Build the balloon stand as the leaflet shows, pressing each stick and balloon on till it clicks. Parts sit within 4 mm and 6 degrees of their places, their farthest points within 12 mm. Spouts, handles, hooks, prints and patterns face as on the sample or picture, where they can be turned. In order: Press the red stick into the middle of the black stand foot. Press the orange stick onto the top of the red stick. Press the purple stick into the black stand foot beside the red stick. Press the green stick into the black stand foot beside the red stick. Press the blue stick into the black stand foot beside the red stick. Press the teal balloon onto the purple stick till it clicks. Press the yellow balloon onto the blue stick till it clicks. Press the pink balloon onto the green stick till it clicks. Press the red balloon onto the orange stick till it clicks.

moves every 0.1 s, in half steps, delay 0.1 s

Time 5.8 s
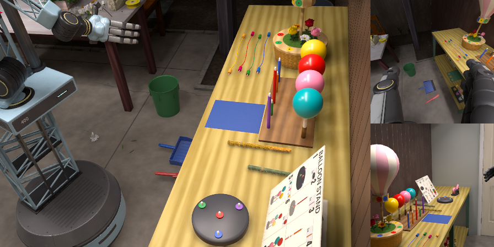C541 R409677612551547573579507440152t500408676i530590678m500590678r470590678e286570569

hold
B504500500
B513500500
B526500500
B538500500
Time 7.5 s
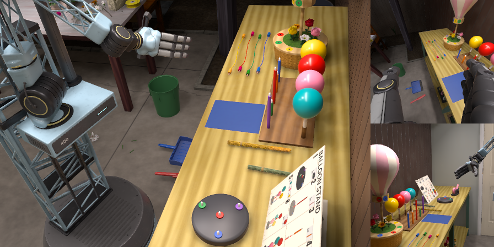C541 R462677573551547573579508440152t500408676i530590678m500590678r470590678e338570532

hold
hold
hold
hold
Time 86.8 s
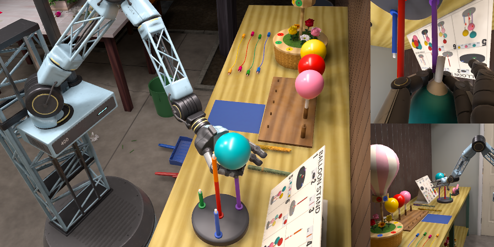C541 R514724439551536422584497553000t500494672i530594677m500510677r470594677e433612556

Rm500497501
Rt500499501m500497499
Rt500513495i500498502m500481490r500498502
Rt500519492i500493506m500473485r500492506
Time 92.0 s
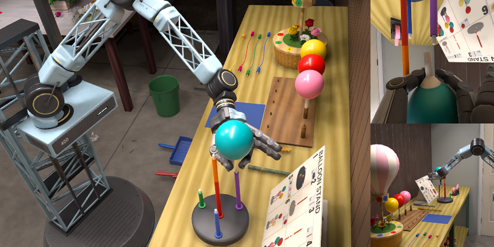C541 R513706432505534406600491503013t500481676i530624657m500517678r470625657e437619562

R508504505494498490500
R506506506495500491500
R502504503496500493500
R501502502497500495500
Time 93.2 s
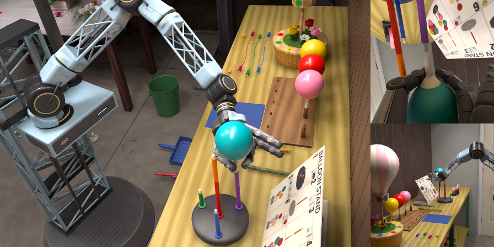C541 R515709434509528404598482504013t500481676i530624657m500517678r470625657e440626568

R500512500
R499512498e506512506
R499508498
hold
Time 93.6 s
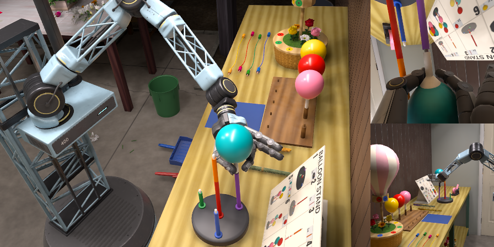C541 R515711433509528404598482504013t500481676i530624657m500517678r470625657e441629569

hold
R499504503501498502500t500498500m500502500
R499510505501498506500t500494500m500506500
R497512507502496508500t500494500m500506500
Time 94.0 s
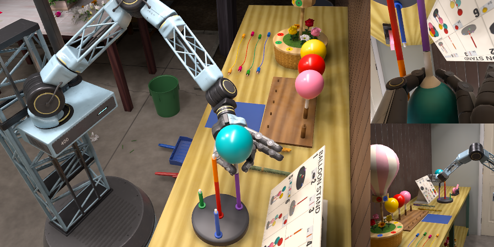C541 R515712434510528405598483505015t500480676i530624657m500518678r470625657e441629569

R498512508502496508500t500495500
R497510511502496508500
R498510515502496511500
R497508518502494511500
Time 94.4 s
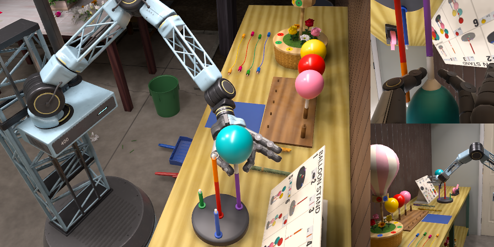C541 R515715436510530405599489507025t500475676i530624657m500523678r470625657e441628569

R495508519503494510500
R495508519503496510500
R494508517503496510500e493492504
R497508514502496508500
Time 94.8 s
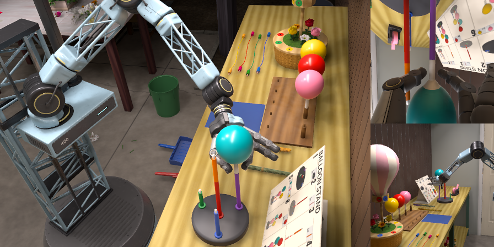C541 R514717440512533406599496511026t500474676i530624657m500523678r470625657e439625569

R497504511501498506500
hold
hold
R500500500
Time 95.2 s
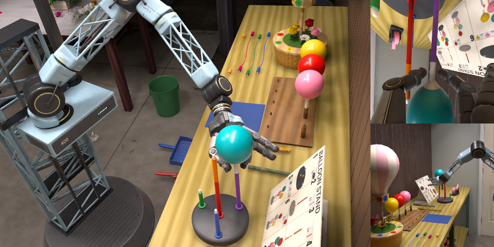C541 R514717442512534407599500512026t500474676i530624657m500523678r470625657e438624570

hold
Rt500502500m500498500
R500502500t500505500m500495500
hold
Rt500505500m500495500
R500500500t500505500m500495500
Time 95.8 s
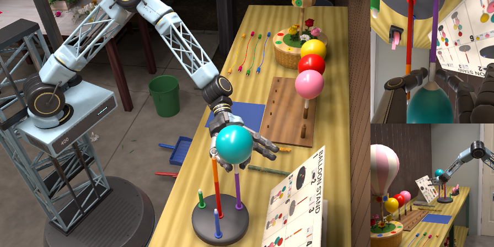C541 R514718442512534407599500512018t500478676i530624657m500519678r470625657e438624570

Rt500505500m500495500
Rt500505500m500495500
Rt500504498m500492497r500499501
Rt500515493i500496504m500476488r500494505
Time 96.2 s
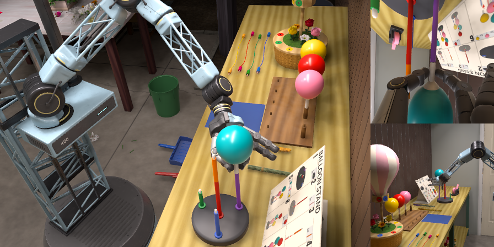C541 R514718442512534407599500512011t500482676i530624657m500516679r470625657e438624570

Rt500525487i500493506m500462477r500493506
Rt500527485i500493506m500459474r500492506
Rt500527486i500492506m500458475r500492506
Ri500492506r500492506
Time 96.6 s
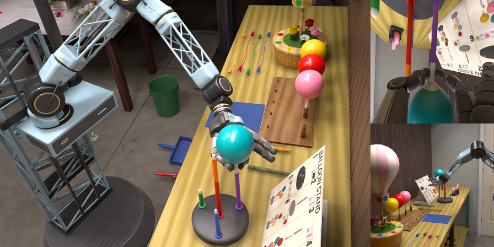C541 R514718442512534407599500512007t500484674i530618663m500514677r470617663e438624570

Ri500492506m500458474r500492505
R502500496503498501500i500492505r500492505
R504502491504498502500i500493505r500492505
R503506489504500502500i500495503r500492505
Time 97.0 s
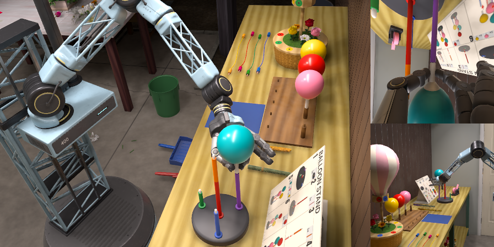C541 R514718442512535407599500513006t500485674i530608670m500514677r470607670e438624570

R505510492504500502500i500496502r500492505
R503514498t500525487i500499500r500493503
R501518497i500498501
R500524500i500496502r500497501
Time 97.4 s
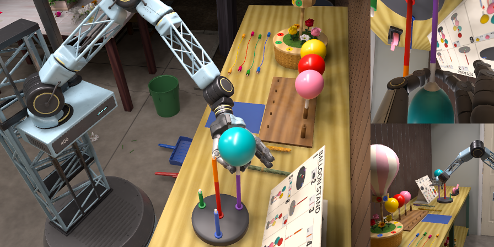C541 R515719440512536408599501513006t500485674i530604672m500514677r470598675e439623567

R500530500t500526487r500498501
hold
Ri500497501
hold
Ri500497501
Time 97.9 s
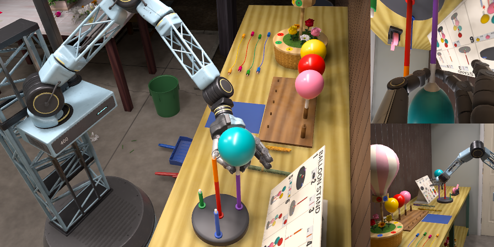C541 R515719440512536407599500513006t500485674i530598675m500515677r470595676e439624567

R502526499t500519491i500498501m500467483
R502516499t500507497i500501500m500488495
R502504499t500499500m500499500e498496497
R499502498m500501500e499498498
Rt500499500e499498498
